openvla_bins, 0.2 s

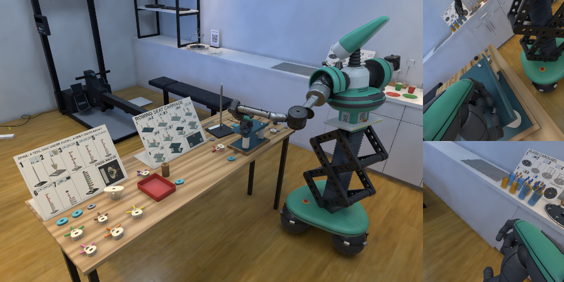R 877 -442 2358, -33 75 57, 36 -46 81, 34, tips 16 13 110, 15 80 110, 6 44 74, -10 40 66, -21 39 60. L 201 -44 1744, 0 87 49, -68 36 -64, 7, tips 18 -31 106, 18 -62 107, 6 -43 74, -9 -40 66, -21 -39 59. Base. Camera 940, 1 -87 -49

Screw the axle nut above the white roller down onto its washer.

128 128 128 128 128 128 90 128 128 128 128 128 128 128 128 128 128 128 128 128 128 128 128 128 128 128 64 91 9 128 126 129 128 130 128 128 128 128 128 128 128 127 128 129 128 128 128
